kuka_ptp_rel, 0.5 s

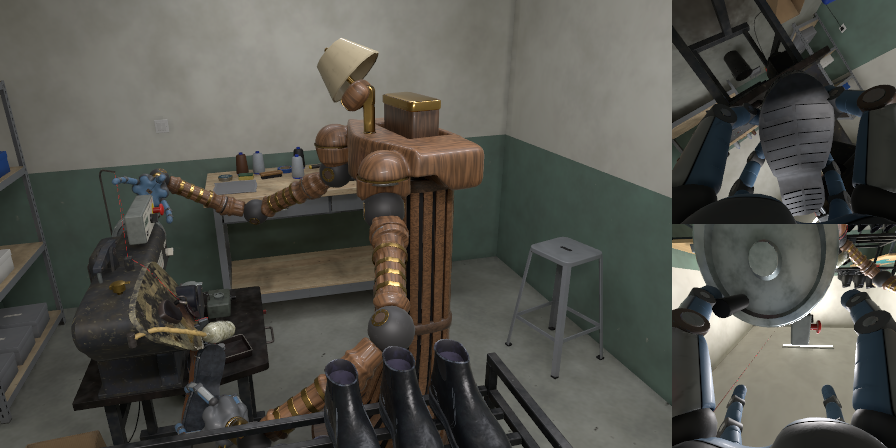R joints 48 58 -40 79 124 -81 -103, 791 -260 1271, 18 98 -1, -69 13 71, 195, tips 0 -115 176, 110 0 179, 0 110 179, -110 0 179. L joints 75 74 -122 78 -6 53 -22, 677 371 836, 38 -88 -29, 89 43 -15, 96, tips 0 78 178, 38 -8 178, 1 -37 178, -76 13 178. Torso joints 324. Base. Camera 635 1615 1823, -26 -90 -36, -96 29 -4

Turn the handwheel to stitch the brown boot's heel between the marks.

R: PTP_REL {A1 2.30, A2 -0.95, A3 -0.16, A4 5.81, A5 0.03, A6 1.15, A7 3.92}
R: SET_thumb({thumb_x 0.0, thumb_y 4.0, thumb_z 2.6})
L: PTP_REL {A1 -1.06, A2 -0.43, A3 1.42, A4 -1.91, A5 -0.98, A6 1.50, A7 -2.70}
L: GRIP(80.9)
